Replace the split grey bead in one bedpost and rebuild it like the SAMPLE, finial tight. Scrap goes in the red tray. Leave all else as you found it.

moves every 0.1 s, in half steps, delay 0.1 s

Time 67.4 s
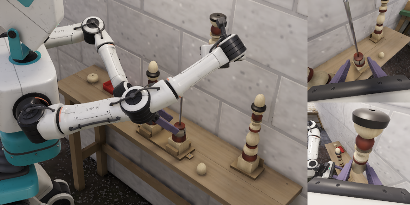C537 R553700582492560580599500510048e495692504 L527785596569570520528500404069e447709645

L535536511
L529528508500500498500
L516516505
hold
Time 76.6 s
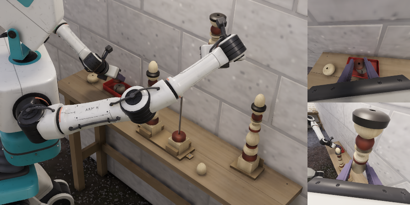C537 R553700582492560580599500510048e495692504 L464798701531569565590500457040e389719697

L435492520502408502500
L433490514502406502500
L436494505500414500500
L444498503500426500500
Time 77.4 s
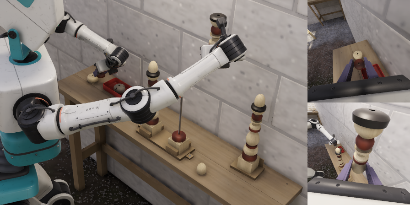C537 R553700582492560580599500510048e495692504 L441796706458569559582500558040e403724692

hold
L491506513
L480512528
L470518543
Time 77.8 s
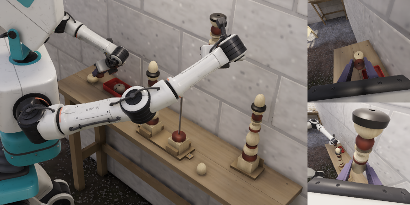C537 R553700582492560580599500510048e495692504 L440797707457569558581500559040e402724692

L462520551
L464522549
L470520543502502500500
L480520528e486500503
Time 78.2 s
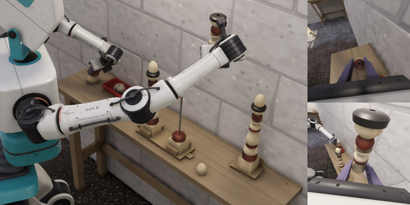C537 R553700582492560580599500510048e495692504 L432801717457569558581501559040e395724695

L491520511e500500500
L498514502
L500506500500500498528
hold
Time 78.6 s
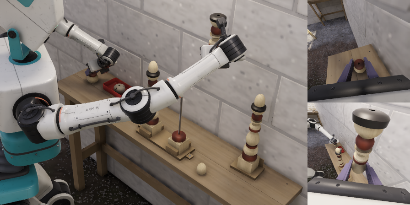C537 R553700582492560580599500510048e495692504 L430805721457569559581500559040e393725696

L500500500
hold
hold
hold
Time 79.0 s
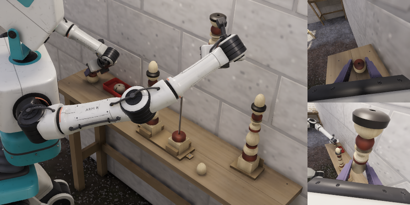C537 R553700582492560580599500510048e495692504 L430805721458569559581500559062e393725696

hold
hold
L500516500
L500532500
L498538500498500502500
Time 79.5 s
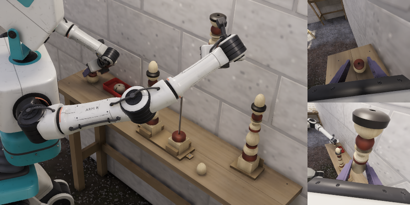C537 R553700582492560580599500510048e495692504 L430806721458569559581499559068e393725695

L500534500
L500522500
L500508500
L500502500
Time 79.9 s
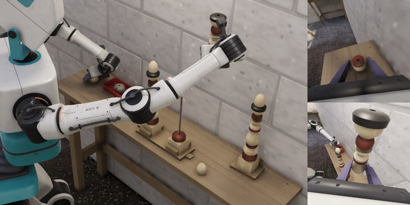C537 R553700582492560580599500510048e495692504 L430813721457569558581501559068e395728694

L500500500500500500473
hold
L500500500
hold
hold
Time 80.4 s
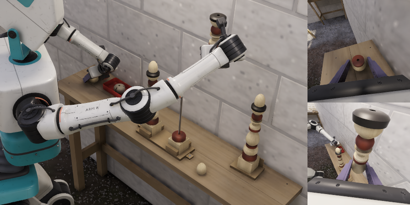C537 R553700582492560580599500510048e495692504 L430814721457569558581501559064e395729694

hold
hold
hold
L500484500
L504468500500502500500
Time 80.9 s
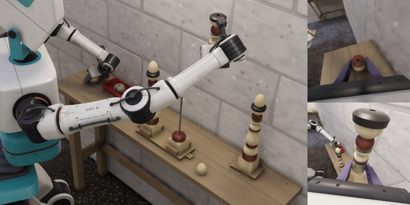C537 R553700582492560580599500510048e495692504 L430813721457569558581501559052e395729694

L518448494500512500500
L535434487500524500500
L558424477500538500500
L576422471500546500500
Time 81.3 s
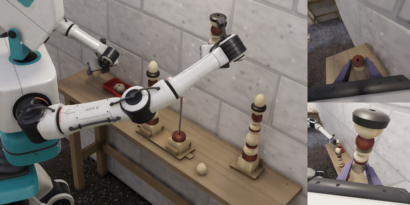C537 R553700582492560580599500510048e495692504 L435801719466570563588500547052e393724696

L585422465502550500500e514462499
L589424460502550500500e520462496
L589426456500548500500e523466492
L588430450500546500500e523470492
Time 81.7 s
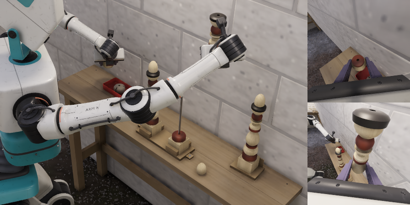C537 R553700582492560580599500510048e495692504 L452786712488569571599500516052e395716695

L588430446500544500500e525466490
L585432443500544500500
L583436439500542500500
L581436435500540500500
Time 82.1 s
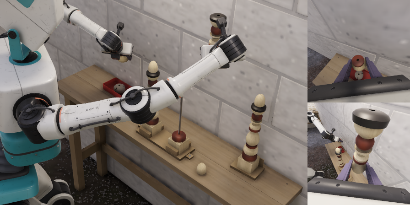C537 R553700582492560580599500510048e495692504 L471771701513569571598501482052e401709693

L578438431500536500500
L574442429500534500500
L570446428500534498500e532470477
L566450426498532498500e532470475
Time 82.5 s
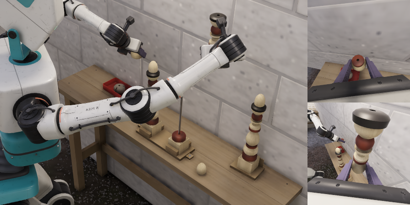C537 R553700582492560580599500510048e495692504 L490756684534569564588501452052e408703689

L564450424498530500500e536476473
L563452420500530500500e537474469
L561454415500528498500
L559456411500528498500
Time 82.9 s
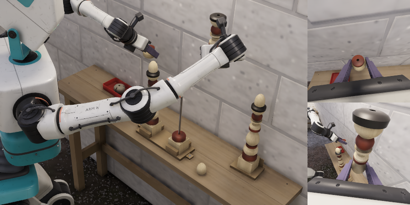C537 R553700582492560580599500510048e495692504 L504745667547570554575501434052e416697683

L558456405500528498500
L556458401500528500500
L555462397500528500500
L551466395500528500500
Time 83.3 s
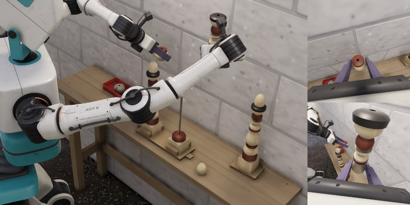C537 R553700582492560580599500510048e495692504 L515737648556570545562501421052e426693673

L549468393500526498500e537484445
L547472392498524498500e535484441
L543478388498524498500e535490437
L539486388500524498500e533496437
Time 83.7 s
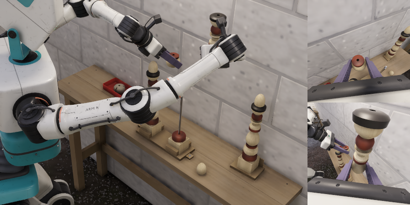C537 R553700582492560580599500510048e495692504 L527730622564570531543501410052e435689660

L534496399500522498500
L527506415500518500500
L517516444500512500500
L507520469500506498500
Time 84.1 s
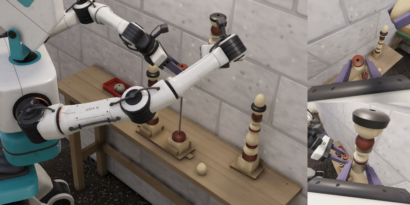C537 R553700582492560580599500510048e495692504 L533729603568570523531501405052e441689647

L503514488
L500504498500502500500
hold
hold
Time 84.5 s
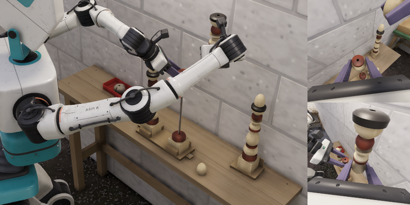C537 R553700582492560580599500510048e495692504 L534732599569569520527501404052e443691645

L500500500
hold
L500504500
L500512498498500498500
L500518498
L500520500
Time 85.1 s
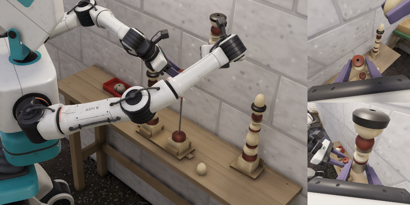C537 R553700582492560580599500510048e495692504 L534733599569569520527501404052e443691645

L500514500
hold
hold
hold
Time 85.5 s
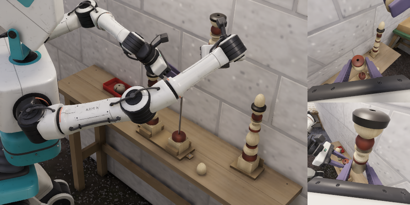C537 R553700582492560580599500510048e495692504 L534736599569569520527500404052e443693646

L500514500
L500534500
L500556500
L498574500
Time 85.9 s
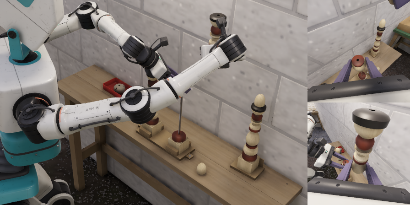C537 R553700582492560580599500510048e495692504 L534741599569569520528500404052e443695646

L500588500
L500598500
L500600498
L498600498e508546495
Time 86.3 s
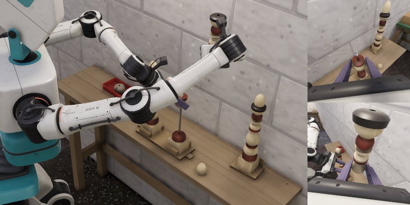C537 R553700582492560580599500510048e495692504 L534761599569569520528500404052e445704647

L498600500e506548496
L500596500e505550494
L500586500e503546492
L498570500
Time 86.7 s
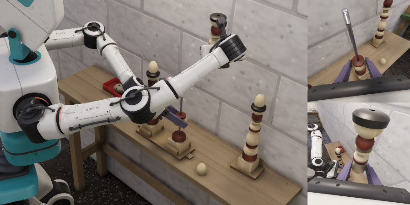C537 R553700582492560580599500510048e495692504 L534782599569569520528500404052e447715646

L498550500
L500532500
L500516500
L500506500500500500516
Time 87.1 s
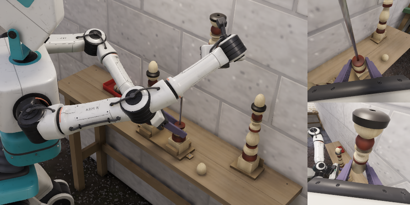C537 R553700582492560580599500510048e495692504 L534792599569569520528500404052e447722644

hold
hold
hold
hold
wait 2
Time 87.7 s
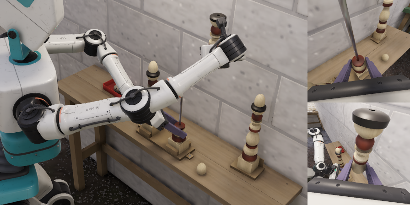C537 R553700582492560580599500510048e495692504 L534793599570569520528500404052e447722644

hold
hold
hold
R494506504500498500500 L490490497
R487516511500496500500 L479478494
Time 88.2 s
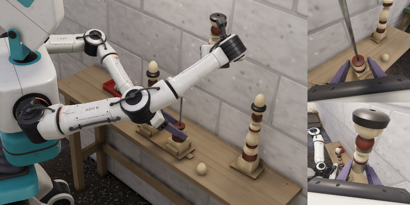C537 R553700582492560580599500510048e495692504 L534793599569569520528500404068e447722644

R479526518500492500500 L467464491
R474536522500488500500 L455454488
R464548529500484500500 L446448482
R457556536500482500500 L440448477e498464504
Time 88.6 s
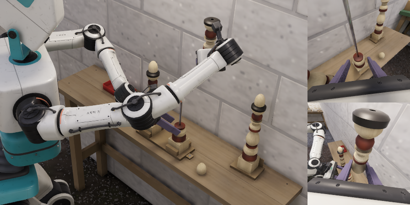C537 R548707586486560579598500517048e496696502 L526784596570569519527499404068e446718647

R453560540500480500500 L435456465e501468494
R449560540500478500500 L432462460e505474484
R449558540500480500500 L436468459
R453556538500480502500 L443470463
